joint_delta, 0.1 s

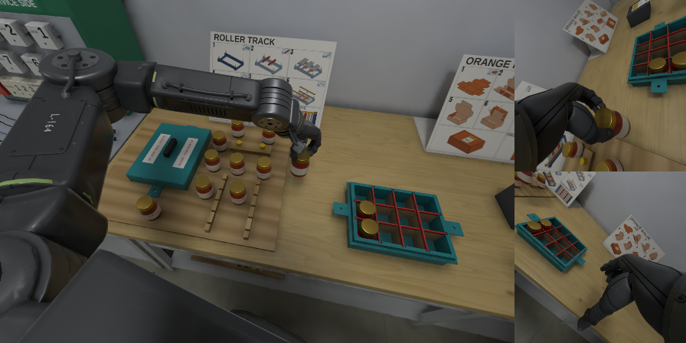R joints 46 122 -54 128 109 -38 -6, 356 -423 243, 0 0 -100, 97 25 0, 81, tips 13 -10 103, 18 89 104, 3 90 105, -11 90 102, -24 88 86. L joints 92 43 -99 113 61 -55 48, 513 72 165, -1 0 -100, -84 55 1, 34, tips 12 -15 104, 19 -60 105, 5 -61 106, -9 -36 46, -19 -35 42. Torso joints 721. Base. Head 23 52. Camera 122 28 584, 56 24 -79, 39 -92 0

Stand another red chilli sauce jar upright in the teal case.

R500500498500500502499500 L495356507412481475561485t501478495i499510497m500511497r500500500l500500500 B500500500
